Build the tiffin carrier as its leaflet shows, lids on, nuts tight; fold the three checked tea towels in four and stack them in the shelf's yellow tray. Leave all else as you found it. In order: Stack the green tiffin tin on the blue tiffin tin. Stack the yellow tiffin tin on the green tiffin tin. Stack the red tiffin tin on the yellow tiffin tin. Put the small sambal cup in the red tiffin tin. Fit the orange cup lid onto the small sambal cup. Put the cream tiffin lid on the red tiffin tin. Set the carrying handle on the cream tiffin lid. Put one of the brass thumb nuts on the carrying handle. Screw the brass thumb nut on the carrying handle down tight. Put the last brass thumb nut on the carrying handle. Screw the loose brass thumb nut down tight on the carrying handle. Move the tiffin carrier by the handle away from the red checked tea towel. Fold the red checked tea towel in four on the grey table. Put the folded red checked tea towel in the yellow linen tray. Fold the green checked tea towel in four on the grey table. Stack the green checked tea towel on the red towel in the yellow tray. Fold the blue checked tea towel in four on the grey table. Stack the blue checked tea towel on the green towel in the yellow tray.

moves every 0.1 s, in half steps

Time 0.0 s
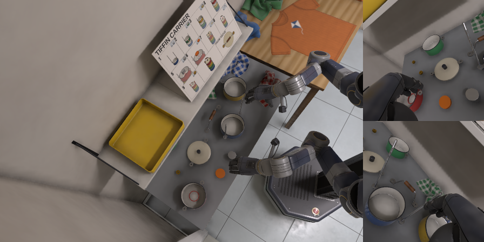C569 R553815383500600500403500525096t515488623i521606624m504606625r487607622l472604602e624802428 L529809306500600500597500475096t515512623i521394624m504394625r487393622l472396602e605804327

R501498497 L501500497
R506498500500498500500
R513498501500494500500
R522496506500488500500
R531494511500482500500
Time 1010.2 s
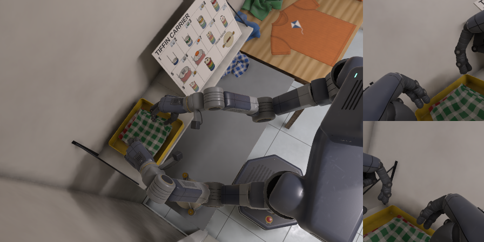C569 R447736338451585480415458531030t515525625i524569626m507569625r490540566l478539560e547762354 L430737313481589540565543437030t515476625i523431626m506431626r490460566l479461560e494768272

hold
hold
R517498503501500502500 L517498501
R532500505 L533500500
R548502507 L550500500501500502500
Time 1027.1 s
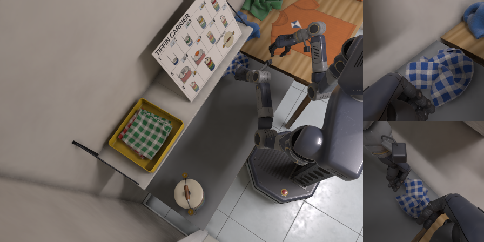C569 R586830460484598493403486520030t515525625i524569626m507569625r490540566l478539560e630827401 L541853442506599514574505433000t515449620i525451625m505461620r490459562l479460556e557819339

L500500500498498501500t496508501i502497501m497489506
L499502506498494501500t496511502i502494501m497487507r500500502l500500502
L497502509497494499500t496517502i503489502m496482507r500501503
L497502509497494499500t495515503i503491502m497484507r500501503
L496502508498494501500t495518503i503488502m497483505r500500502l500500502
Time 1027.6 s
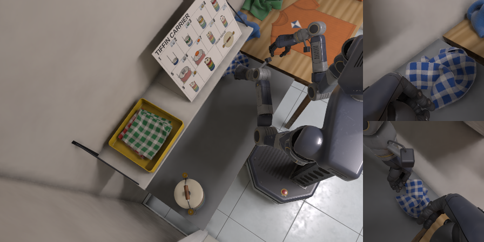C569 R586830460484598493403486520030t515525625i524569626m507569625r490540566l478539560e630827401 L540854444505599512577504436000t513460621i527446627m502447626r490460564l479460558e557818342

L496502508498494501500t499507502i501492502m500494501r500500502
L496500508497494499500t501506501i500491501m501494500
L497502507497494499500t502502501m502497499l500501501
L498502508497494499500t502504501i499493500m502495500
L497502509497494499500t502501501i498498499m502498500
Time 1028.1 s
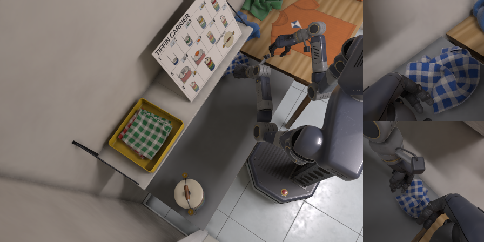C569 R586830460484598493403486520030t515525625i524569626m507569625r490540566l478539560e630827401 L539855447505599509580502440018t513469623i528436628m503438626r490460566l479461560e556815347

L496502508497494499500t501503501i498497499m501496500
L496502508498494501500t501501501i498501498m502498499
L497504509497492502500t501504500i498498498m501496499
L496504512497492502500t501502500i499499499m501498500
L494510513497492499500t501503501i499497500m501497500
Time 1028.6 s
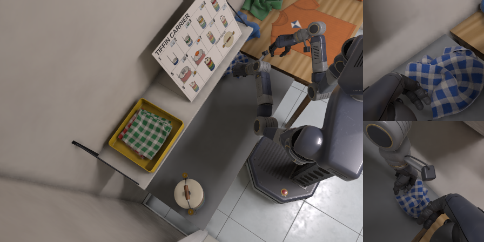C569 R586830460484598493403486520030t515525625i524569626m507569625r490540566l478539560e630827401 L538856450503600506584501446025t514473624i524434626m505434625r490460566l478461560e557811353

L492514517497492499500i499498500
L493518519498492501500
L493520519498492501500
L494524513500494500500
L496526508500496500500
